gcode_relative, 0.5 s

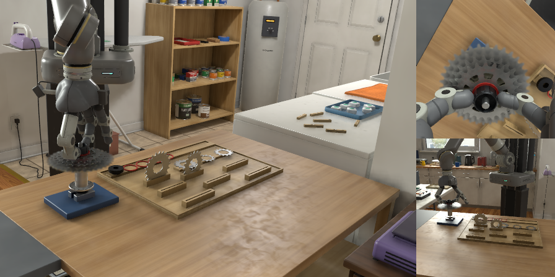R 622 1 135, -2 1 -100, -91 40 2, 32, tips 0 -29 158, 30 109 169, 0 26 160, -30 104 172. Base. Camera 1655 -3 529, -91 27 -32, 26 96 7

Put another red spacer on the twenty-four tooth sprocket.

G91 G1 X-1.9 Y4.9 Z24.9 A1.1 B0.3 C-1.5 S45.4
M100 (thumb) 0.0 -8.8 0.1
M100 (index) 0.0 6.8 -5.1
M100 (middle) 0.0 8.3 0.2
M100 (ring) 0.0 10.1 -6.0
